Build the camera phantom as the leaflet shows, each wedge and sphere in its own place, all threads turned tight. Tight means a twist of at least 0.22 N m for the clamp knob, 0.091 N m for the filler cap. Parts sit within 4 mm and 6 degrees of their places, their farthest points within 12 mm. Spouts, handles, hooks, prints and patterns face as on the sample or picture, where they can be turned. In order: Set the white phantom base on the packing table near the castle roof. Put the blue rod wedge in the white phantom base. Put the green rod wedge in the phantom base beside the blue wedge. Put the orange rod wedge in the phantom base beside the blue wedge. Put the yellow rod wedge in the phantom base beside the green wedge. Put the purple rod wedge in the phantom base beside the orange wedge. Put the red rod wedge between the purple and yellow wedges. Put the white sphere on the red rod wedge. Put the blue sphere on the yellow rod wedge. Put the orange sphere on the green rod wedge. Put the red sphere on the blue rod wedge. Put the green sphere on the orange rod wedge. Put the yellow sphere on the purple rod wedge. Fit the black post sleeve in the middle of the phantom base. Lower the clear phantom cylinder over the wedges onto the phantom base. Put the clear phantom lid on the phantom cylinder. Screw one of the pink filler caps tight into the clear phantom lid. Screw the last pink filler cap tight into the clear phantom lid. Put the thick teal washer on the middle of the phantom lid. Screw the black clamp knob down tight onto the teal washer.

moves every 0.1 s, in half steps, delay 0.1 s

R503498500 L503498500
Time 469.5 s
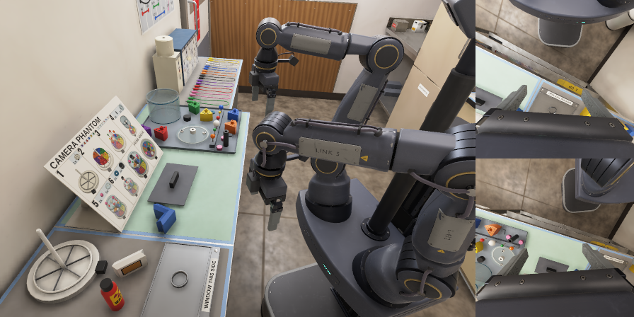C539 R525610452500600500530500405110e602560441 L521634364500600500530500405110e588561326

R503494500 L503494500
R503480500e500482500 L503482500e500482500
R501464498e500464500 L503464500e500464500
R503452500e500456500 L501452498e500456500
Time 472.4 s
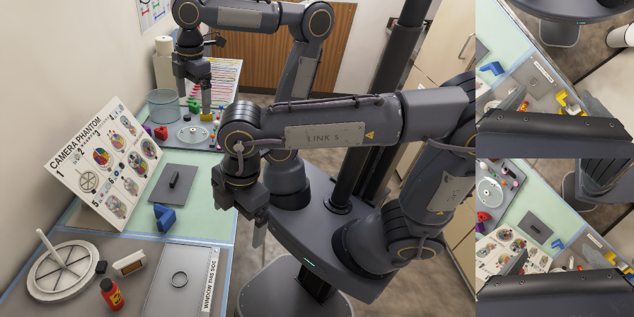C539 R474592421500600500564500423110e550541440 L505616338500600500564500423110e582542329

hold
hold
hold
hold
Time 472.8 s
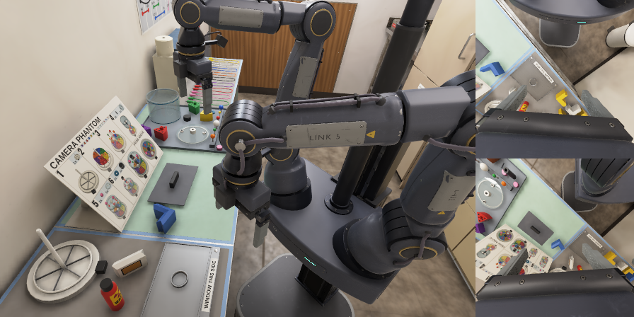C539 R475592421500600500564500423110e550541440 L505615339500600500564500423110e581542329

R503498500500500500460 L504498498
R496502495499500502460 L509498492
R485508486498502503460 L516500482
R471516472498504506500 L528500466
R456522459497504508460 L541498450
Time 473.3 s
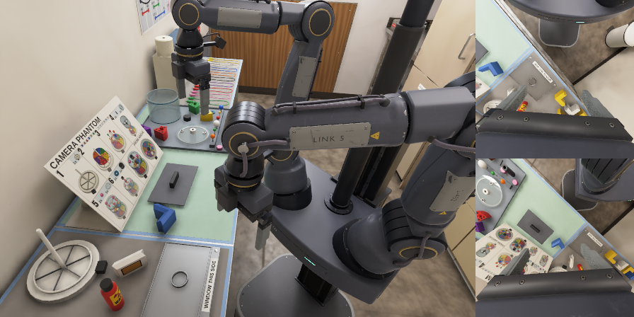C539 R473593419499600499563500423096e549541440 L506616337500600500564500423110e583542328

R438530443494506511500 L554498433
R423538433493508515500 L560498422
R413544426493508515500 L564500416
R413544423491508516500 L565500419
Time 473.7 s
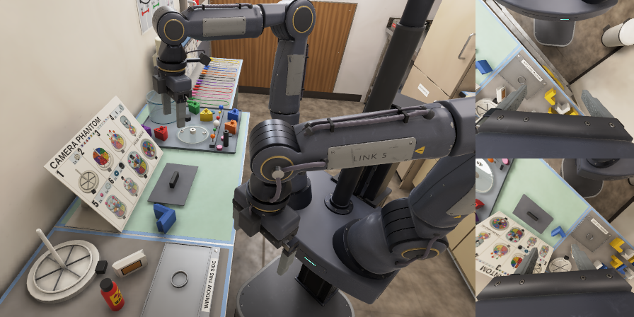C539 R459600408492600496560502420061e535541442 L517615322500600500564500423110e593541323

R411544422489508517500 L564498420
R410544421491510516500 L565498419
R408544419491510516500 L564500416
R406544418489508517500 L564498416
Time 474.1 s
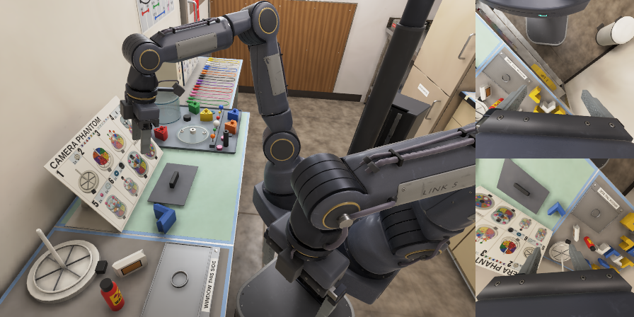C539 R439610391481598491554503416056e513545444 L530616304500600500564500423110e605542320

R408542422489508517500 L564498420
R410542423489508517500e410548466 L564498420
R408544422489508517500 L565500419
R409544425489508514500 L562500422
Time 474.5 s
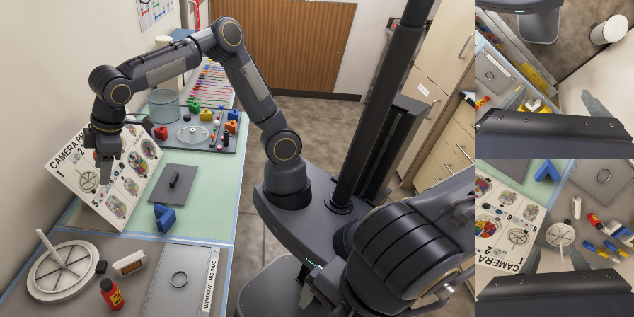C539 R418620374469594486548502412056e491555438 L543615286500600500564500423110e613542320

R414548429489508514500 L556498430
R422552438492506514500 L545498441
R438552455496504509500 L532498462
R455550470496502505500 L520500477
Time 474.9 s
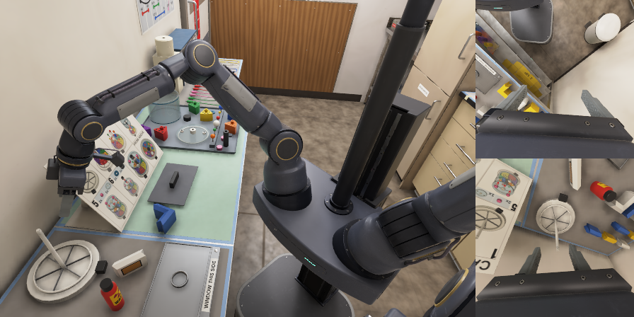C539 R399631358460590481543500410056e476566427 L555616270500600500564500423110e615543319

R475536486 L509500492
R488522496
R494510501
R499502502
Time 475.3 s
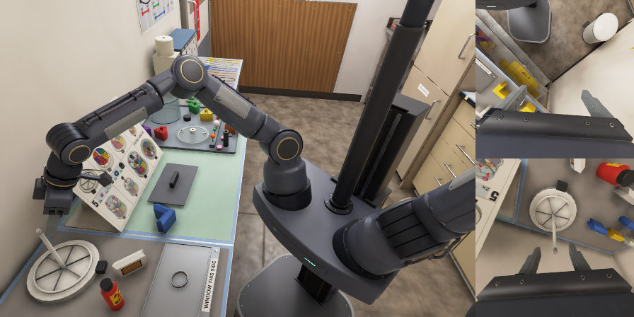C539 R392640354458589480542500409056e470573421 L557616267500600500564500423110e614543319

hold
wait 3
R504498501 L503498502
R506496502
R503496502
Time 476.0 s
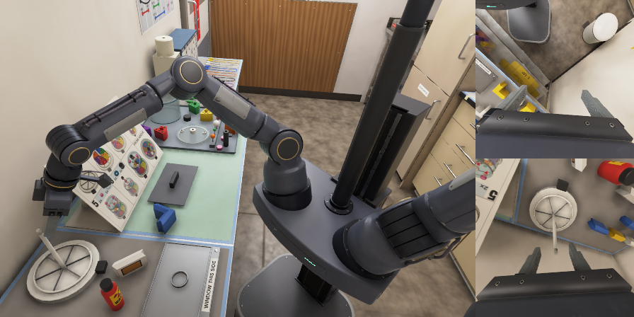C539 R392640354458588480542500409056e470573421 L557616267500600500564500423110e614543319

hold
hold
hold
R498506499500500500474
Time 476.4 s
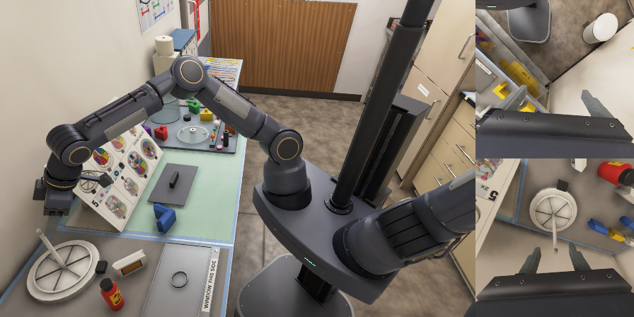C539 R392640354458588480542500409056e470573422 L557616267500600500564500423110e615543319

R492516497
R482534491e480530487
R474548488e475542481
R474548488e477540480
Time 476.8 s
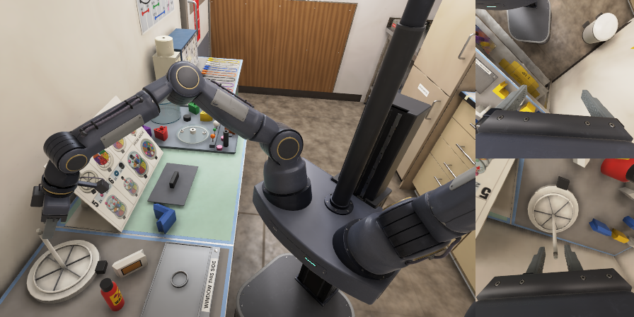C539 R389645353458589480542500409031e468576420 L557616267500600500564500423110e615543319

R479542489e482536481
R485532493e487528485 L504498501
R492522497e491520488
R497508498e496510495
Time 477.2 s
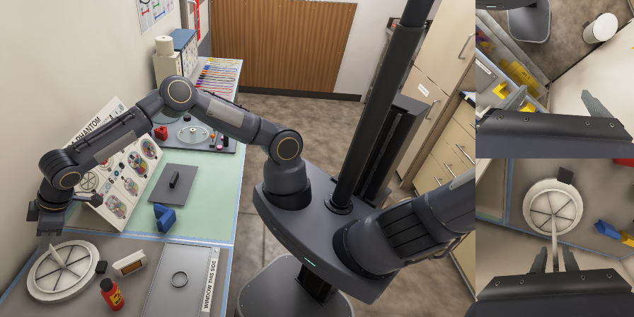C539 R384654351458589480542500409030e464584416 L557616267500600500564500423110e615543319

Re500504497
hold
R502498501499502502470
hold
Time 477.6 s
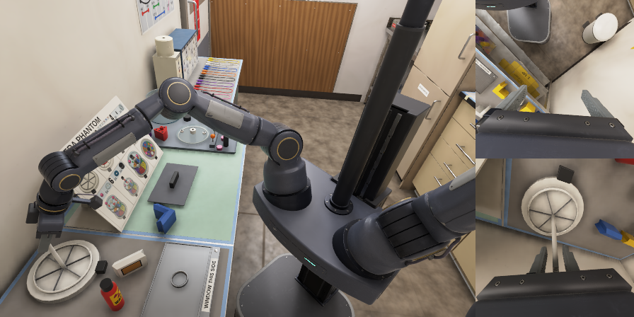C539 R384655350458588480542500409030e463585415 L557616267500600500564500423110e615543319

hold
hold
hold
hold
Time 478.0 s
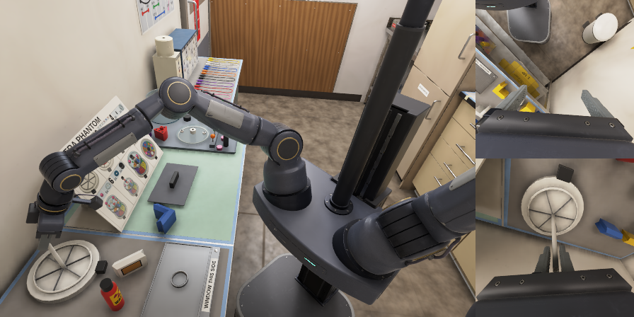C539 R384655350457588480541500409011e464585415 L557615267500600500564500423110e615543319

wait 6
R503490502
R503480502
R503460502
R504442498 L503498502
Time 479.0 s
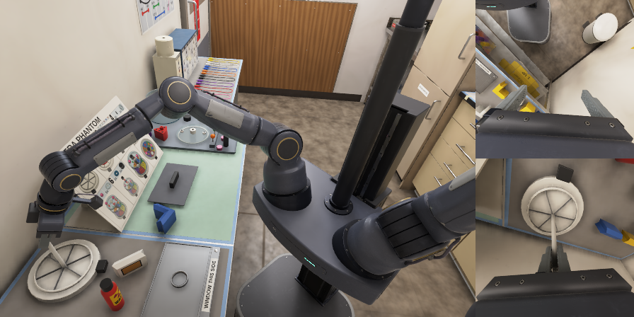C539 R384654351458589481541500409010e464584416 L557616267500600500564500423110e615543319

R509422502
R515414504
R522424507500498503500
R533442510500496503500e517470523
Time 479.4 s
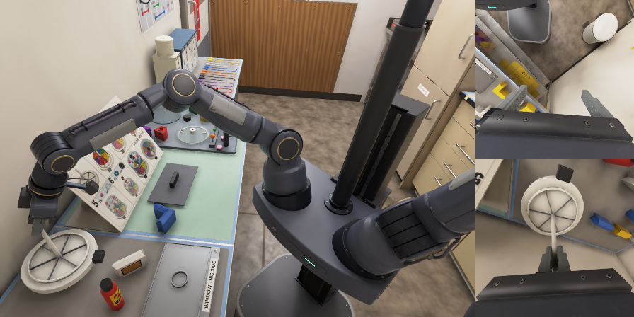C539 R385640351458588481541500409010e467579416 L557615267500600500564500423110e615543319

R552462515500492500500e521466539
R567476521498490499500
R582486528500488500500
R592492531500486500500
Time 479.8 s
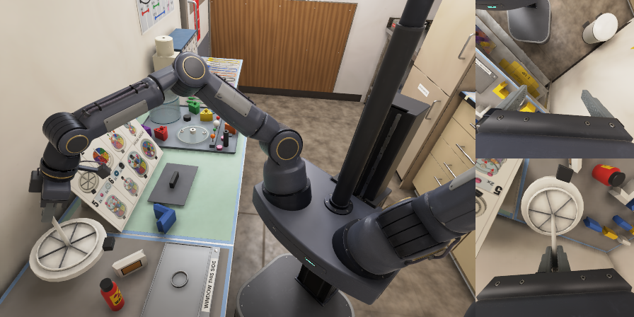C539 R395632354458588478546500411010e473570424 L557615267500600500564500423110e615543319

R597494531501486498500
R599494528501486498500
R600494521501486498500
R599496513500486500500
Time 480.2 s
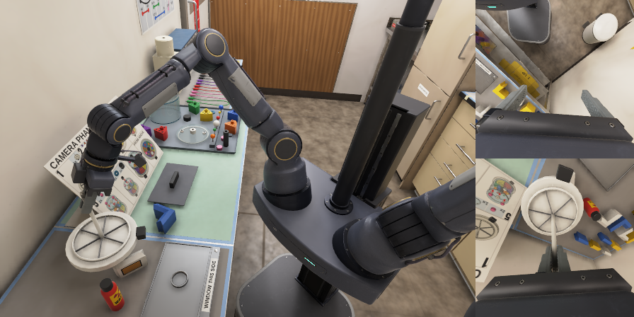C539 R418632360461588473557500418010e488557437 L557615267500600500564500423110e615543319

R603498501502484501500
R603500491502484501500
R597502479500486500500
R594504469500486500500
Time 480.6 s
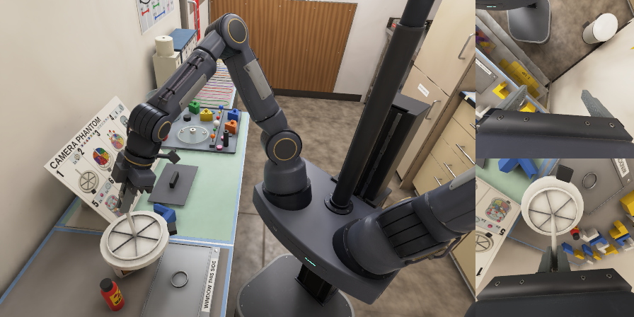C539 R440633359464588469566500425010e499550439 L557615267500600500564500423110e615543319

R595504465501486498500e511494496
R595504465501488498500
R591504467500488500500
R583502468499488502500
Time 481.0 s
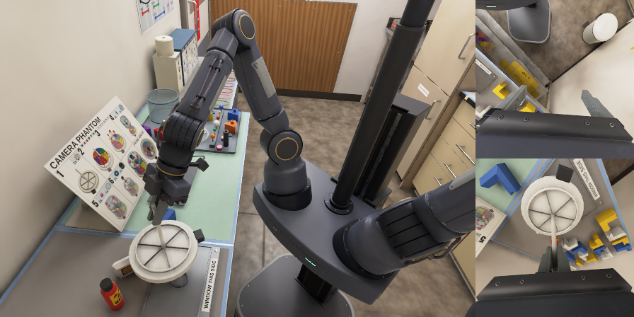C539 R458634352467589467572500430010e501549438 L557615267500600500564500423110e614543319

R571502474498490499500
R559502479498492499500
R537500488500494500500
R522498494
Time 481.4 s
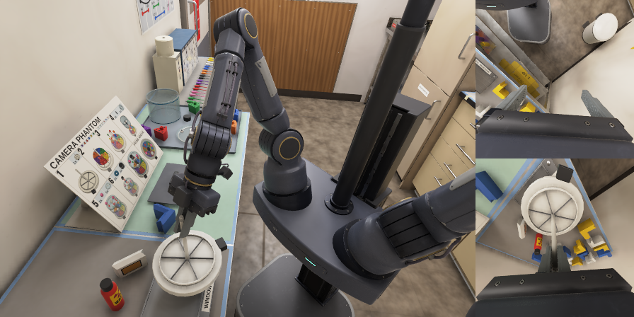C539 R475636345470588464577500436010e502548435 L557615267500600500564500423110e615543319

R510496497500498500500
R506494499
hold
hold
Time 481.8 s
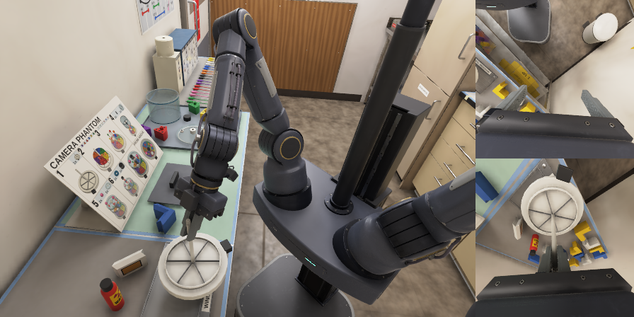C539 R476636344471588463578500437010e501548435 L557615267500600500564500423110e615543319

hold
hold
R500496503
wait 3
B498498500
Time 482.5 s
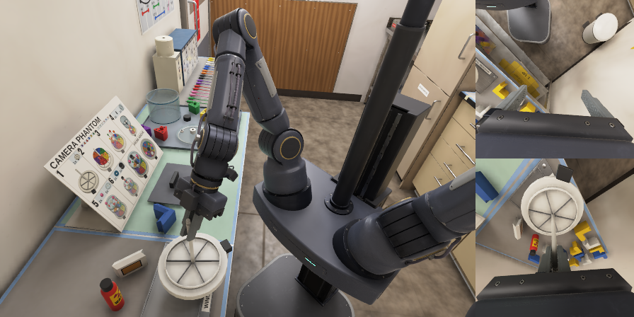C539 R476636344471588464578500437010e501548435 L557615267500600500564500423110e615543319

B493493500
B485485500
B477477500
B470470500
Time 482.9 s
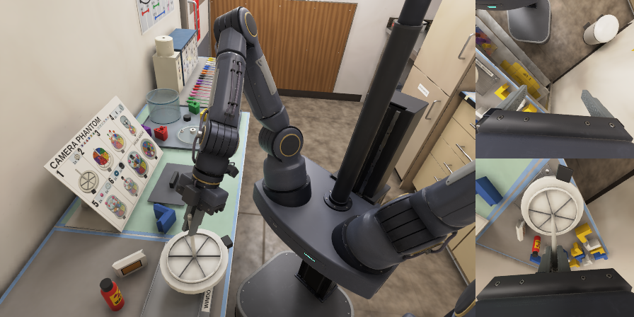C539 R477636350471588464578500437010e502548439 L558616272500600500564500423110e615543323

B465465500
B459460501
B456457501
B453453500
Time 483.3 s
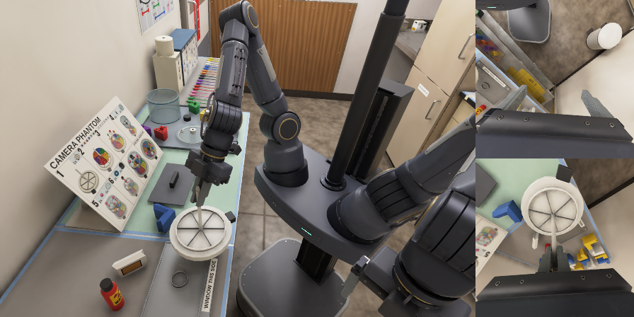C539 R479636373471588464578500438010e504548460 L561616295500600500564500423110e617543344

B454454500
B454454500
B456456501
B459459501
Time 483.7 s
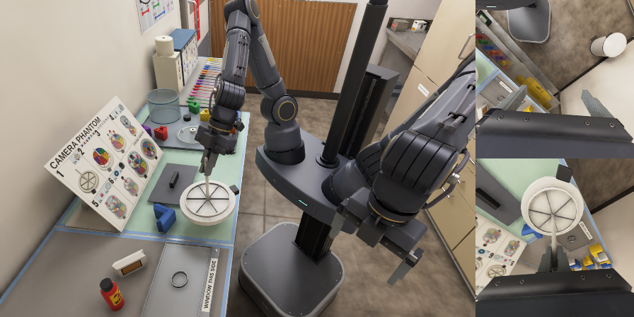C539 R482636405471588463578500438010e507548496 L564616328500600500564500423110e620543380

B464464500
B470470500
B475475500
B483483500
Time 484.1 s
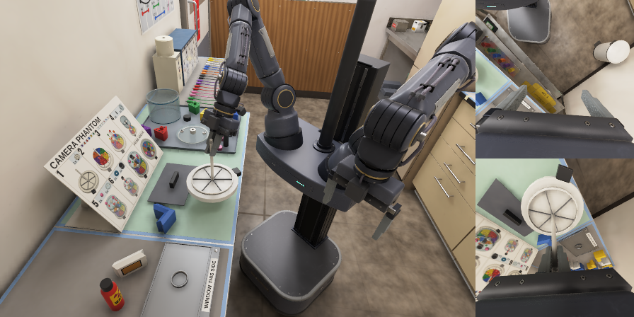C539 R484636425471588463578500438010e509548515 L565615348500600500564500423110e622543399

B491492500
hold
hold
hold
